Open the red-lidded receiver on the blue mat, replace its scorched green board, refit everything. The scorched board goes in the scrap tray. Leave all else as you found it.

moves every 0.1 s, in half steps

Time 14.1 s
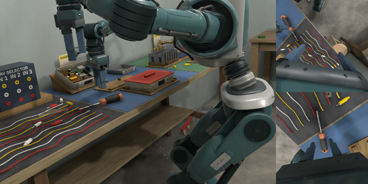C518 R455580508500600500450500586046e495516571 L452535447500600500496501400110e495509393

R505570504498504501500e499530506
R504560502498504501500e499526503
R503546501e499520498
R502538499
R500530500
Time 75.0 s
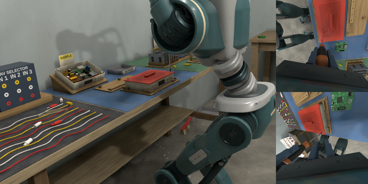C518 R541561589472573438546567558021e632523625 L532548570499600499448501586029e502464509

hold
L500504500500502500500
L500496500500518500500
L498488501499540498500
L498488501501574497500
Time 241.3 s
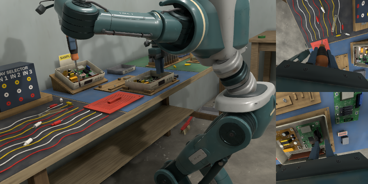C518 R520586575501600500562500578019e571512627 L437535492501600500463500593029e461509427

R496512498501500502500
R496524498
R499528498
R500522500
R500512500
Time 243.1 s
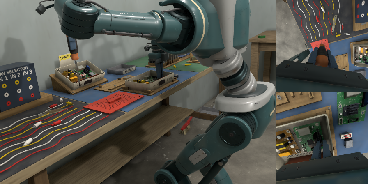C518 R520592575500600500559500581008e570515626 L437535492501600500463500593029e461509427

R500500500498422501500
R500498500498442501500
R500494500500480500500
R500490500
R500488500
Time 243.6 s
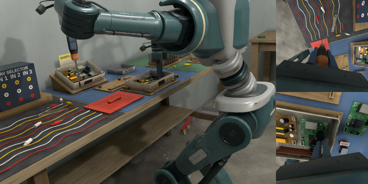C518 R519591575500600500528500596008e570515626 L437535492501600500463500593029e461509427

R500490500
R500490500
hold
hold
hold
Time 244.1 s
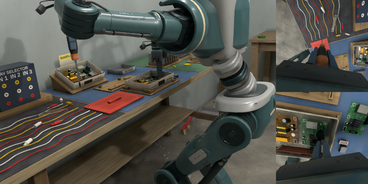C518 R519589575500600500528500596008e571514627 L437535492501600500463500593029e461509427

R497474499e501480497
R488450501500502500500
R456454503500510500500
R420474506500520500500
R398488506502526499500
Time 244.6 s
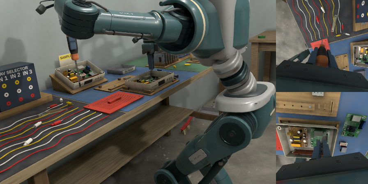C518 R507580576500600500538500592008e566509624 L437535492501600500463500593029e461509427

R393498506502528499500
R393502506500528500500
R393506506500526500500
R405516506500524500500e435514450
R424528505501520502500
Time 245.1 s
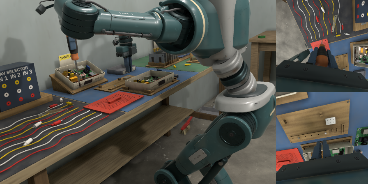C518 R479582577502600500560499580008e546513611 L437535492501600500463500593029e461509427

R457538504
R487540502501504502500
R498526501
hold
hold
hold
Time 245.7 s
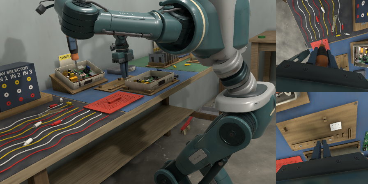C518 R476588577501600500563499578008e542517608 L437535492501600500463500593029e461509427

R503508498500498500500
R505514497
R505516497
R502512499499500503500
R500508500
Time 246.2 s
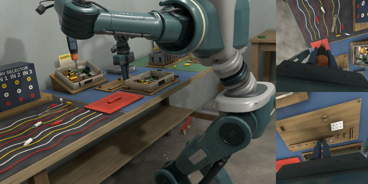C518 R477591577500600500562500579008e543518608 L437535492501600500463500593029e461509427

R500502500500500500500
R500500500
hold
hold
R500508500
R500514500
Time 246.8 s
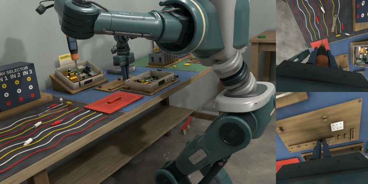C518 R477593577500600500562500579008e543519608 L437535492501600500463500593029e461509427

hold
R500502500
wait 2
R500502500
R500504500500500500511
hold
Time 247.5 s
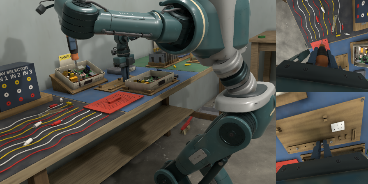C518 R477594577500600500562500579015e543520608 L437535492501600500463500593029e461509427

hold
hold
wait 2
R500474500
R503446498
R527434489
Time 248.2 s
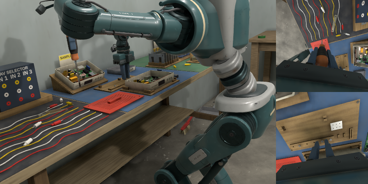C518 R477588577500600500562500579019e543517609 L437535492501600500463500593029e461509427

R554440481
R578464472
R592490465
R595506463501502497500e536484524
R587514468e529488519
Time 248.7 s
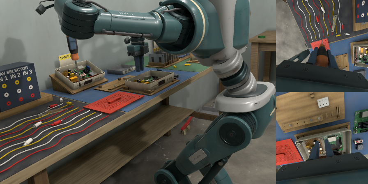C518 R498580569500600501562500578019e554509616 L437535492501600500463500593029e461509427

R554528481499500498500
R522536493
R503526498
hold
R500500500
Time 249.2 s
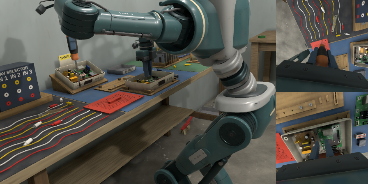C518 R505586566500600500562500578019e555511618 L437535492501600500463500593029e461509427

hold
R500502500
R500512500
R500524500
R500526500
R500522500
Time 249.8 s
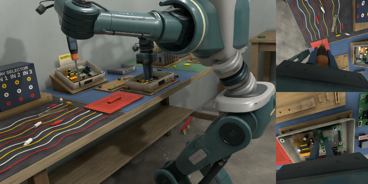C518 R505590566501600500562499578019e555513618 L437535492501600500463500593029e461509427

R500512500
hold
hold
R500500500500500500493
hold
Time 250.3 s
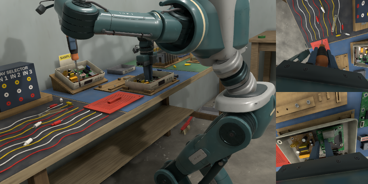C518 R505592566500600500562500578013e554514618 L437535492501600500463500593029e461509427

R500500500500500500495
hold
R500500500500500500497
hold
hold
hold
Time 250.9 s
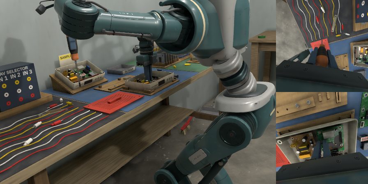C518 R505592566500600500562500578008e554514618 L437535492501600500463500593029e461509427

R500500500498456501500
R500500500498422501500
R501498502500444500500
R500494500500480500500
R500490500
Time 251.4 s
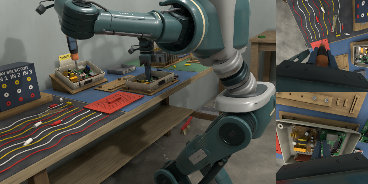C518 R505591566500600500528500596008e555515618 L437535492501600500463500593029e461509427

R500488500
R500490500
R500492500
R500494500
hold
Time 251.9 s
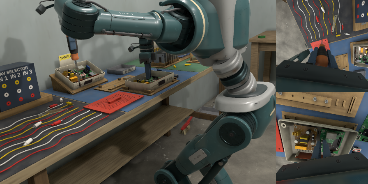C518 R505589566500600500528500596008e555513618 L437535492501600500463500593029e461509427

hold
hold
R500480500
R494460502e503472498
R468456507500510500500
R439464509502520499500
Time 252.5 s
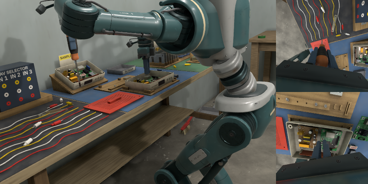C518 R504583567500600500529500596008e555509618 L437535492501600500463500593029e461509427

R420482513502526499500
R411496514500530500500
R409502515500530500500
R411504514500530500500
R428518512501524502500
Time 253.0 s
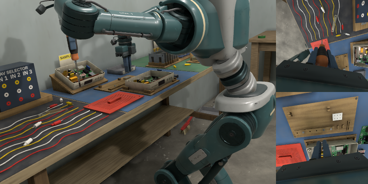C518 R479580570501600500556500583008e542512607 L437535492501600500463500593029e461509427

R448534508501516502500
R473538506501508502500
R492534503
R500520500
hold
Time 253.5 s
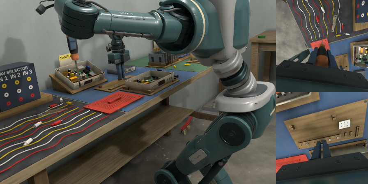C518 R472588572501600500562500578008e538517603 L437535492501600500463500593029e461509427

hold
hold
R502508496500502500500
R506516494
R506518494
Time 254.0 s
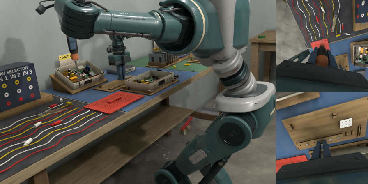C518 R472590571501600500563500578008e538518603 L437535492501600500463500593029e461509427

R502514499
hold
R500502500
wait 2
R500506500
R500512500
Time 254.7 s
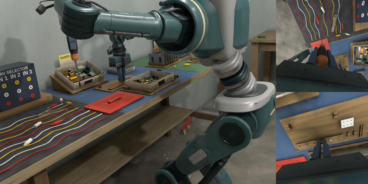C518 R472592571500600500563500578008e538519603 L437535492501600500463500593029e461509427

R500510500
hold
hold
R500502500
R500496500
R502494499
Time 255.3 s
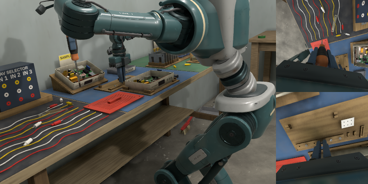C518 R472592571501600500563500578008e538519603 L437536492501600500463500593029e461509427

hold
R501500497
R499504498
R500508500
R501512502
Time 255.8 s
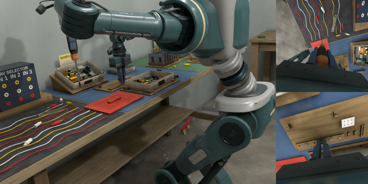C518 R472592570500600500563500578008e538520603 L437535492501600500463500593029e461509427

hold
hold
hold
R501502502
R501496502
R498494501
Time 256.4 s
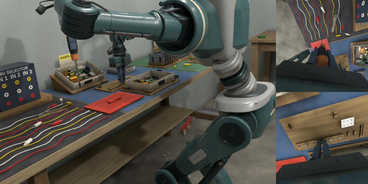C518 R473592570501600500563500578008e538519603 L437536492501600500463500593029e461509427

R497496502
hold
R498502501
R500508500
R500512500
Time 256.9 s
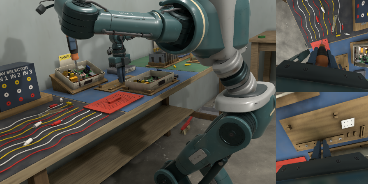C518 R472592571501600500563500578008e538520603 L437535492501600500463500593029e461509427

R500510500
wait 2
R500502500
R500496500
R502494499
R504496499e504486502
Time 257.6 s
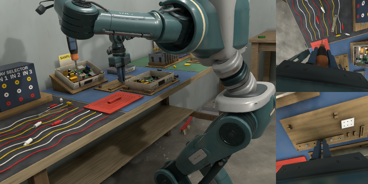C518 R472592571501600500563500578008e538519603 L437535492501600500463500593029e461509427

R504500499e500490500
R502502499e500500500
R500508500
R500512500
hold
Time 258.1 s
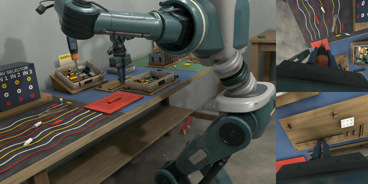C518 R473592571500600500563500578008e538519603 L437535492501600500463500593029e461509427

R502510499
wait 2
R500502500
R500496500
R499494498
R496496498
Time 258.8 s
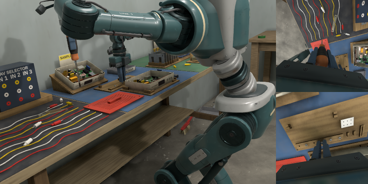C518 R473592570501600500563500578008e538518603 L437535492501600500463500593029e461509427

hold
R498502501
R500508500
R500512500
R500510500
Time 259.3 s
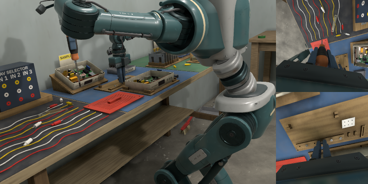C518 R472592570500600500563500578008e537519602 L437535492501600500463500593029e461509427

hold
hold
R500502500
R501496502
R499494503
R501494504
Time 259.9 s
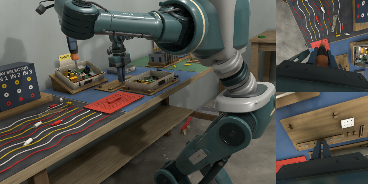C518 R472592571501600500563500578008e538519602 L437535492501600500463500593029e461509427

hold
R501502502
R500510500
R500514500
hold
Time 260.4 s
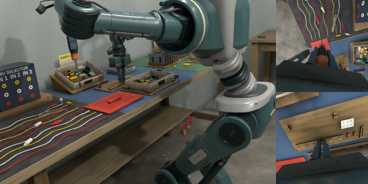C518 R472592571500600500563500578008e538519603 L437535492501600500463500593029e461509427

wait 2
R500502500
R500494500
R502494496
R503496493
R502500496
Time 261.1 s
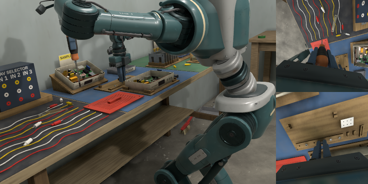C518 R473591570501600500563500578008e538519603 L437535492501600500463500593029e461509427

R502502499
R500508500
R500512500
R500510500
hold
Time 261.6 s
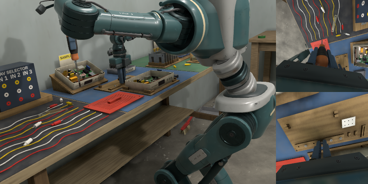C518 R473593570501600500563500578008e538520603 L437535492501600500463500593029e461509427

hold
hold
hold
R500502500
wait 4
R500500500500500500511
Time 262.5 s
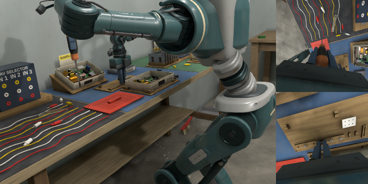C518 R473594570501600500563500578008e538520603 L437535492501600500463500593029e461509427

hold
hold
hold
hold
hold
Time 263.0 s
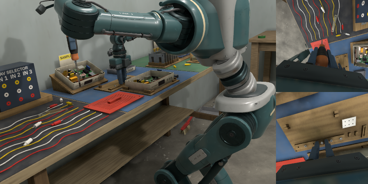C518 R473594570501600500563500578019e538520603 L437535492501600500463500593029e461509427

hold
R500476500
R504450499500500500506
R527440504
R553446511500500500514
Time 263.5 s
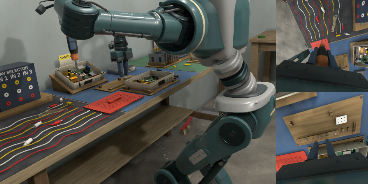C518 R477584571500600500563500578029e540515605 L437535492501600500463500593029e461509427

R578466516
R593488517499500498509
R597500519
R589504518e561486541
R560514511
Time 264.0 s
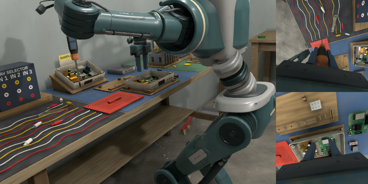C518 R500581576500600500562500578042e557509619 L437535492501600500463500593029e461509427

R532522505
R512518504
hold
R500502500
hold
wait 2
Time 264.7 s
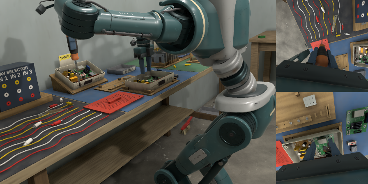C518 R503584576501600500562500578042e560510621 L437535492501600500463500593029e461509427

R500512500500498500500
R500526500501498502500
R500530500501498502500
R500526500
R500514500
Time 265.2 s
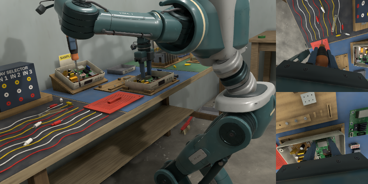C518 R503589576500600500561500579042e559513621 L437535492501600500463500593029e461509427

hold
R502500499
R500500500500500500494
hold
R500500500500500500494
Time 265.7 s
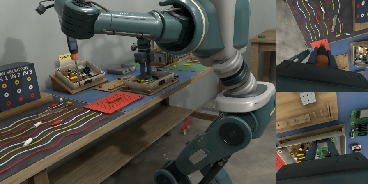C518 R503590576500600500561500579036e559513621 L437535492501600500463500593029e461509427

hold
R500500500500500500494
hold
R500500500500500500494
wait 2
R500484500
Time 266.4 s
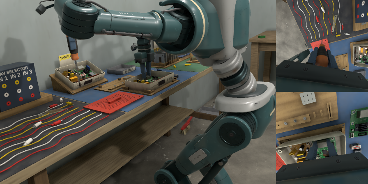C518 R503590576500600500561500579031e559513621 L437535492501600500463500593029e461509427

R500464500
R500444500
R498432501
R498440501
R500456500
